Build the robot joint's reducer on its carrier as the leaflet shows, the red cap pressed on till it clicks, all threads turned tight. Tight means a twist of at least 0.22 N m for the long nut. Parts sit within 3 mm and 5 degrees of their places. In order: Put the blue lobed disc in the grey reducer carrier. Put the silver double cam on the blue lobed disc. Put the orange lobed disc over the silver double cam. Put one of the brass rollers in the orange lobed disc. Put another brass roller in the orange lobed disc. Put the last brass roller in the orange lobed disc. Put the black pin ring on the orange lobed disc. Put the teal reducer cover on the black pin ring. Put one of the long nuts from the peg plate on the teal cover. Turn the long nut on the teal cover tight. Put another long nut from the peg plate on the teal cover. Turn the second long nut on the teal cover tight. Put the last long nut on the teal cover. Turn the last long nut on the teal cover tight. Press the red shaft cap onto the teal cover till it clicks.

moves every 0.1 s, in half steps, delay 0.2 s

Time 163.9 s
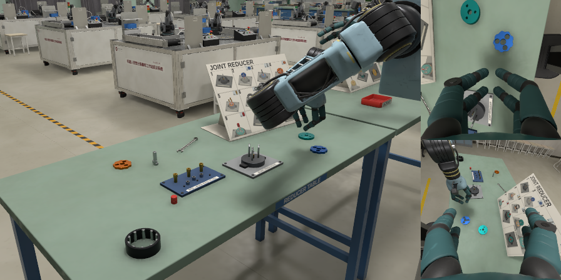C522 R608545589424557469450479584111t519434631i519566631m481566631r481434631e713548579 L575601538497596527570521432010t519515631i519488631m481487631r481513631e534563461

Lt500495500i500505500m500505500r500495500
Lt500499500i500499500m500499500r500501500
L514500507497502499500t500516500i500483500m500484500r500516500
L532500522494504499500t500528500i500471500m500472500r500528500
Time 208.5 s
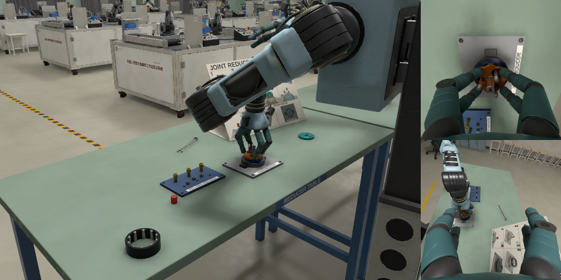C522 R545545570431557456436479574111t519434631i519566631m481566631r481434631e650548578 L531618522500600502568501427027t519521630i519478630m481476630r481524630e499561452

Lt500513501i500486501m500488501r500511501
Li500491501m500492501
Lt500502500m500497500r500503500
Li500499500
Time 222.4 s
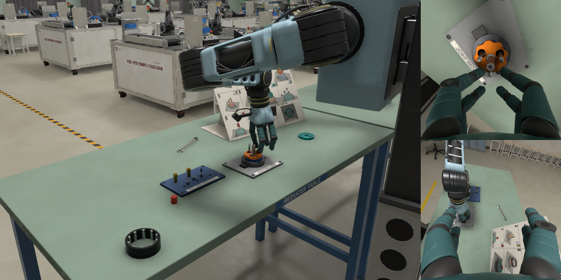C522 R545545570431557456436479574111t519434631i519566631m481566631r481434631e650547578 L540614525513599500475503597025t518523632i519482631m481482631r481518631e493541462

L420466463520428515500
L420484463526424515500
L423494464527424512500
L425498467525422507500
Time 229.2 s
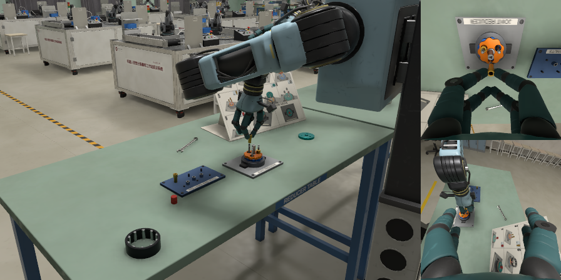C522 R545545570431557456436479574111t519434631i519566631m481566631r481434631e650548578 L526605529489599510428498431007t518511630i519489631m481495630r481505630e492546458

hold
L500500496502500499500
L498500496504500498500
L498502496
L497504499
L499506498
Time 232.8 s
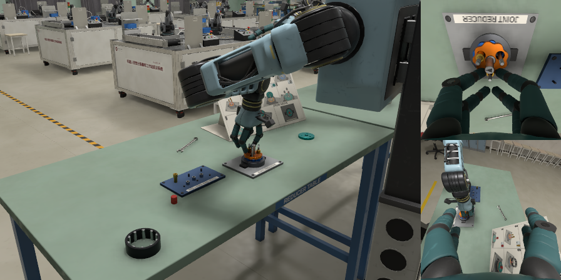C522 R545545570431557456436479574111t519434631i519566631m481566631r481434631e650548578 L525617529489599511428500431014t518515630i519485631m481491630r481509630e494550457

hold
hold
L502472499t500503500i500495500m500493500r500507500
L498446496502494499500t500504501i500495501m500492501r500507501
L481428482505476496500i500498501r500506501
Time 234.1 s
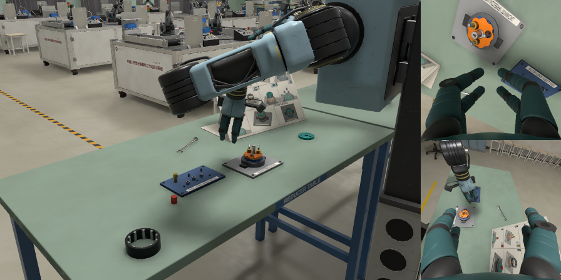C522 R545545570431557456436479574111t519434631i519566631m481566631r481434631e650548578 L513603518490597520474517405022t518519631i519481631m481481631r481518631e486547438

L447500453513420485500
L450500454511418484500
L450500454511418484500
L450500454511418484500e504494450
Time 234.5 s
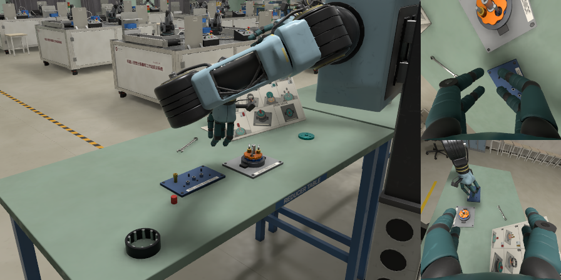C522 R545545570431557456436479574111t519434631i519566631m481566631r481434631e650548578 L504603510486596526521528406022t518519631i519481631m481481631r481518631e486549424

L448500455509420485500
L448498455505420482500
L448498455502420480500
L447500453498420475500
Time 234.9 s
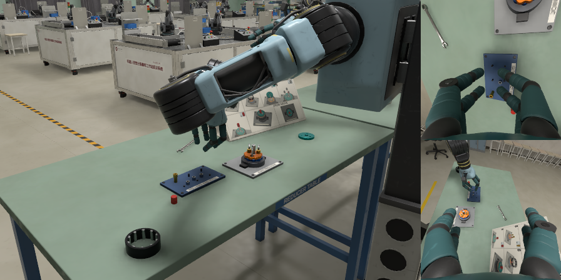C522 R545545570431557456436479574111t519434631i519566631m481566631r481434631e650548578 L494603502483596523568528433022t518519631i519481631m481481631r481518631e487549415

L445502454495422474500
L442506451492422473500
L442512451493424475500
L442524451494428476500
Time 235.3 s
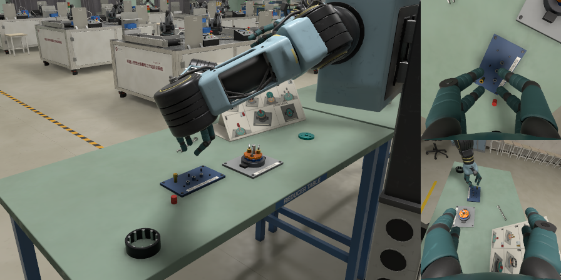C522 R545545570431557456436479574111t519434631i519566631m481566631r481434631e650548578 L485603494488598516594516471022t518519631i519481631m481481631r481518631e488548410

L449536457496436482500
L465542469497450488500
L480540480499464494500
L492528491499478498500
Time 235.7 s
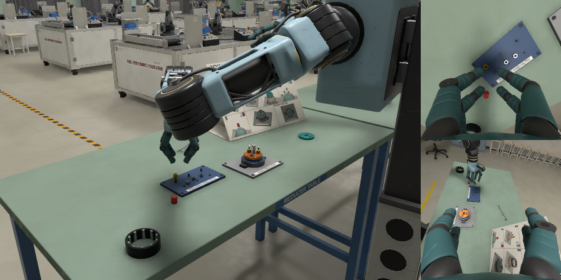C522 R545545570431557456436479574111t519434631i519566631m481566631r481434631e650548578 L476608487497599509599502511022t518519631i519481631m481481631r481518631e489548406

hold
L501504497500496500500
hold
hold
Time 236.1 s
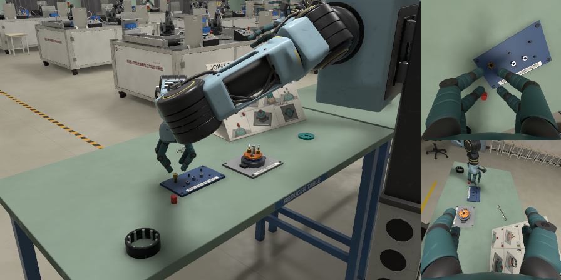C522 R545545570431558456436479574111t519434631i519566631m481566631r481434631e650548578 L474612485497600508597501523022t518519631i519481631m481481631r481518631e490549406

hold
L503512501
L501524502
L503540503
L503546501e502510510
L502544499
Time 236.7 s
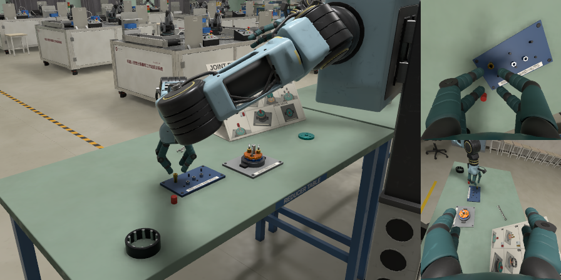C522 R545545570431558456436479574111t519434631i519566631m481566631r481434631e650548578 L474614486498600509597500523022t518519631i519481631m481481631r481518631e490550406

L501532497
L501518497
hold
L502502499
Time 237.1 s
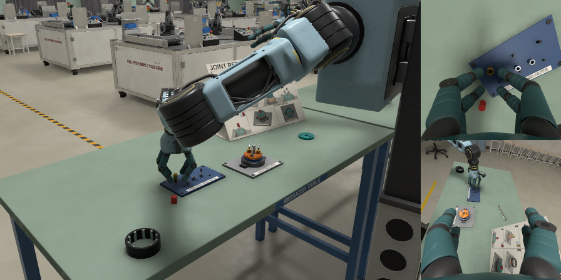C522 R545545570431558456436479574111t519434631i519566631m481566631r481434631e650548578 L474621486498600508597500523022t518519631i519481631m481481631r481518631e490552408

hold
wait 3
Lt500494500i500505500m500505500r500496500
hold
Lt500494500i500505500m500505500r500496500
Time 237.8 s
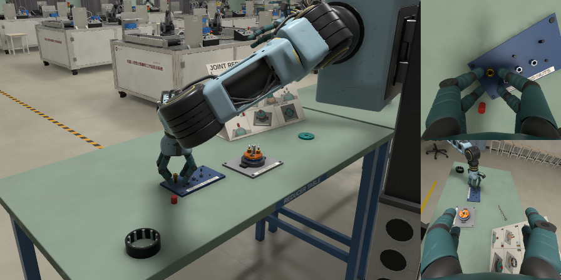C522 R545545570431558456436479574111t519434631i519566631m481566631r481434631e650548578 L474622486498600509597500523022t518519631i519481631m481481631r481518631e491552408

Lt500494500i500505500m500505500r500496500
Lt500494500i500505500m500505500r500496500
Lt500500499i500500499m500505500r500496500
Li500500499m500505500r500496500
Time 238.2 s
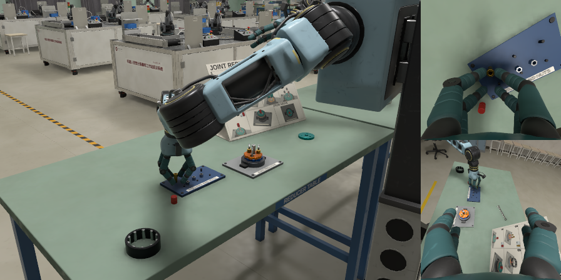C522 R545545570431558456436479574111t519434631i519566631m481566631r481434631e650548578 L474622486498600509597500523010t518512632i519486631m481487631r481514631e491552408

Lm500505500r500496500
Lm500505500r500496500
Lr500496500
Li500501500m500501500r500499500
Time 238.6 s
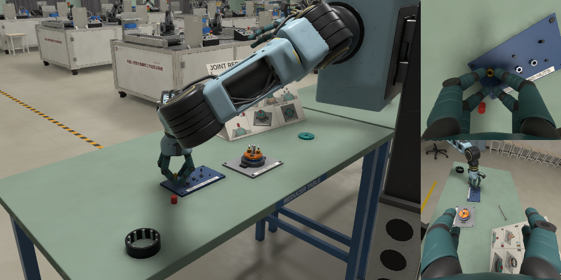C522 R545545570431558456436479574111t519434631i519566631m481566631r481434631e650548578 L474622486498600509597500523011t518512631i519485631m481493631r481509631e491552408

Lt500494498i500511496m500510495r500491496
Lt500488495i500520491m500519489r500482490
Lt500484492i500525487m500524484r500476485
Li500523488m500523485r500477486
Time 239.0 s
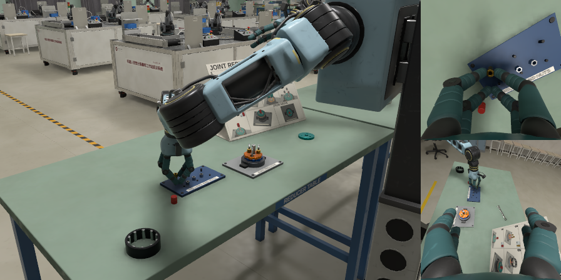C522 R545545570431558456436479574111t519434631i519566631m481566631r481434631e650548578 L474622486498600509597500523008t518511631i519487631m481495631r481507631e491552408

Li500523488
hold
Li500524488
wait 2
L502470499500502500500
L507438501501506502500
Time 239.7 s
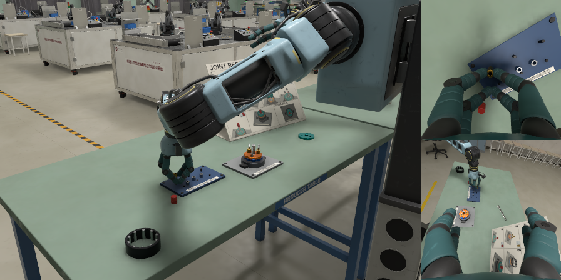C522 R545545570431558456436479574111t519434631i519566631m481566631r481434631e650548578 L474622486497600509597500523007t518510630i519487630m481496630r481506630e491552408

L524402509504512509500
L550384520510520518500
L588400538515528524500
L621428552517534525500
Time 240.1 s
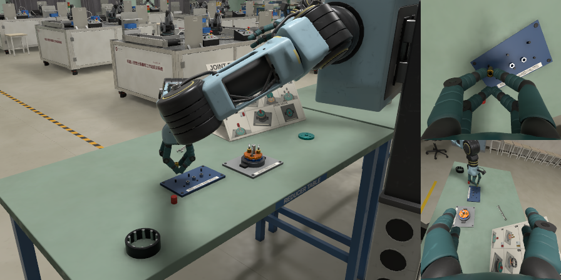C522 R545545570431558456436479574111t519434631i519566631m481566631r481434631e650548578 L476612487495599510598503519007t518510630i519487630m481496630r481506630e490550406

L644462566513538516500e495524553
L652482573507540506500
L655494576494540492500
L653500575481540482500
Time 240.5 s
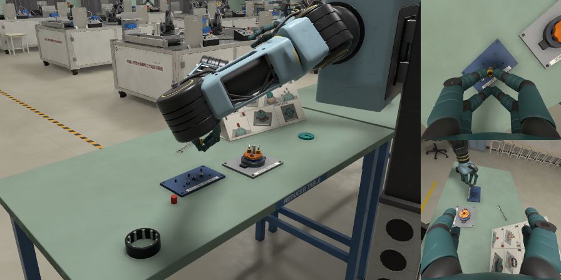C522 R545545570431558456436479574111t519434631i519566631m481566631r481434631e650547578 L495600496485597520599515501007t518510630i519487631m481496630r481506630e489549408

L642508571477534482500
L627518560478528485500
L590528541488518492500
L556534524494512496500e519514548
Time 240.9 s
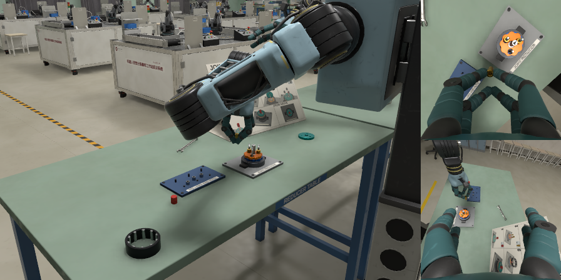C522 R545545570431558456436479574111t519434631i519566631m481566631r481434631e650547578 L520601509497599513598506479007t518510630i519487631m481496630r481506630e490557430

L526526509
L509514500
hold
hold
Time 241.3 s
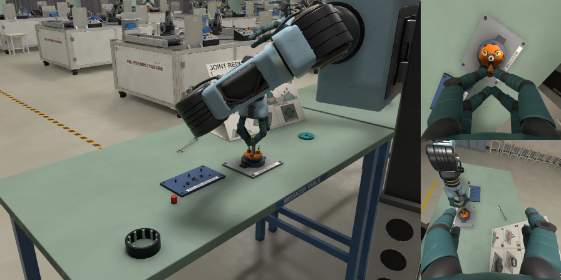C522 R545545570431558456436479574111t519434631i519566631m481566631r481434631e650547578 L529606514500600508596502472007t518510630i519487631m481496630r481506630e494560442

hold
hold
hold
hold
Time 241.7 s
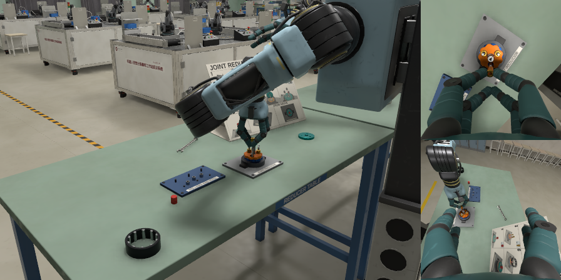C522 R545545570431557456436479574111t519434631i519566631m481566631r481434631e650548578 L529606514500600509596502472007t518510630i519487631m481496630r481506630e494560442

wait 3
L501500497
hold
L501504497
L501506497501500502500
L499508498
L499510498
L501512497
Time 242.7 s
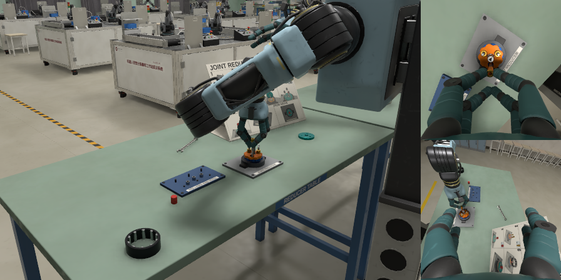C522 R545545570431557456436479574111t519434631i519566631m481566631r481434631e650548578 L529607514500600509596502472007t518510630i519487631m481496630r481506630e494560442

L501514497
L501514497
L501514497
L501514497
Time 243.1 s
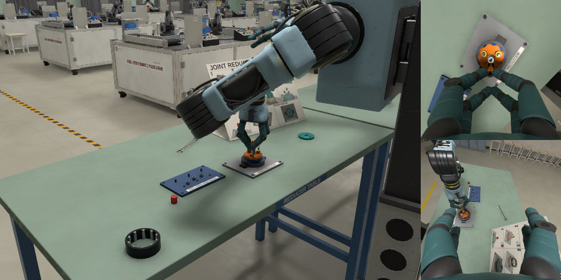C522 R545545570431557456436479574111t519434631i519566631m481566631r481434631e650548578 L529609514499600509596503472007t518510630i519487631m481496630r481506630e494561441

L501514497
L501514497
L500514496t500486494i500525487
L500514496
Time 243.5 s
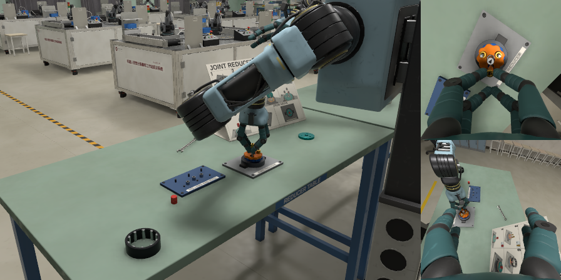C522 R545545570431557456436479574111t519434631i519566631m481566631r481434631e650548578 L529611514499600509596503472007t518510630i519487631m481496630r481506630e495562441

L499514498
L499514498
L501514497
L501514497
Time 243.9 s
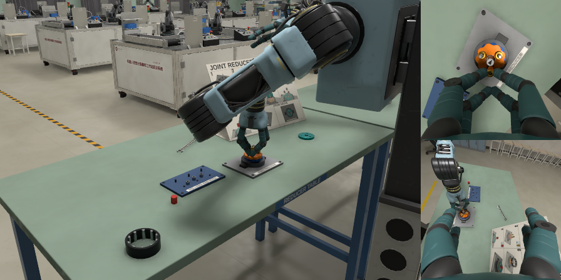C522 R545545570431557456436479574111t519434631i519566631m481566631r481434631e650548578 L529614514499600509596503472007t518510630i519488630m481496630r481506630e495562440

L501514497
L501512497
L501508497
L501506497
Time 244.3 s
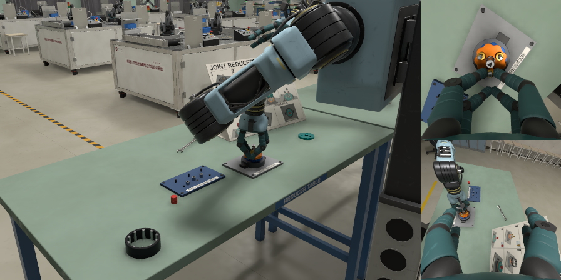C522 R545545570431557456436479574111t519434631i519566631m481566631r481434631e650548578 L529617514499600509596503472007t518510630i519488630m481496630r481506630e496563440

hold
hold
hold
L498500496t500489495i500519491m500518490r500482490
